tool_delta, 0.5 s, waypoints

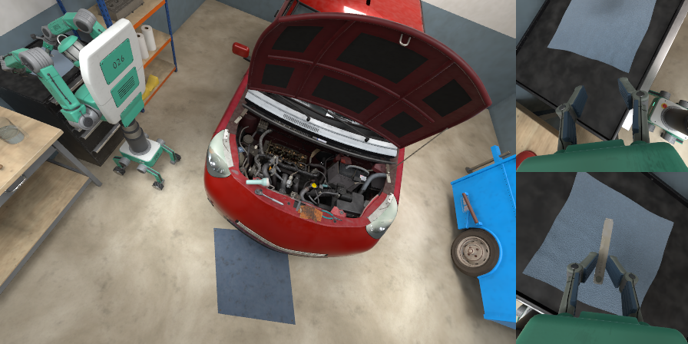R -1316 1323 1517, -55 84 -3, -6 0 100, 15. L -1300 1284 1276, -21 77 59, 94 0 34, 50. Base. Camera 1633, 17 87 46, 98 -19 0

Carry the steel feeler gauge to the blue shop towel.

R495507533500502500485 L500501500 B500500500
